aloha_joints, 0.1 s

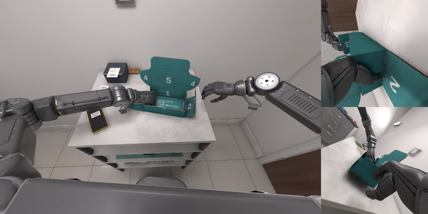R joints 52 67 -59 103 125 -50 -68, 484 -199 940, 16 36 -92, 15 91 38, 34, tips 13 16 104, 18 63 106, 4 63 105, -11 64 102, -24 66 91. L joints 67 50 -91 111 49 -25 -43, 534 80 870, 76 -8 -64, 18 98 9, 0, tips 14 -36 104, 17 -46 105, 1 -43 105, -10 -41 102, -23 -41 91. Torso joints 695. Base. Camera 124 2 1356, 59 3 -81, 6 -100 0
[1.169, 0.881, -1.580, 1.938, 0.849, -0.428, -0.742, 0.00, 0.014, -0.036, 0.104, 0.017, -0.046, 0.105, 0.001, -0.043, 0.105, -0.010, -0.041, 0.102, -0.023, -0.041, 0.091, 0.911, 1.169, -1.027, 1.802, 2.188, -0.878, -1.195, 0.43, 0.013, 0.016, 0.104, 0.018, 0.063, 0.106, 0.004, 0.063, 0.105, -0.011, 0.064, 0.102, -0.024, 0.066, 0.091, 0.695, 0.000, 0.000, 0.000]

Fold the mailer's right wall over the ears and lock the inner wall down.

[1.144, 0.883, -1.571, 1.930, 0.811, -0.408, -0.738, 0.00, 0.010, -0.062, 0.088, 0.016, -0.027, 0.095, 0.005, -0.032, 0.099, -0.009, -0.037, 0.100, -0.023, -0.041, 0.091, 0.905, 1.067, -1.100, 1.875, 1.991, -0.649, -1.091, 0.43, 0.013, 0.016, 0.104, 0.018, 0.063, 0.105, 0.004, 0.063, 0.105, -0.011, 0.064, 0.102, -0.024, 0.066, 0.091, 0.695, 0.000, 0.000, 0.000]
